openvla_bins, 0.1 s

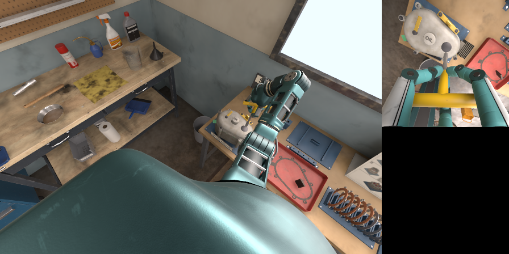R 299 -70 741, 0 52 86, 71 61 -37, 7, tips 0 -14 150, 9 5 149, -10 6 149. Base. Camera 889, 0 -52 -86

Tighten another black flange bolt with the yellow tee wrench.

128 128 128 128 128 128 46 128 128 128 128 128 128 128 128 128 113 128 128
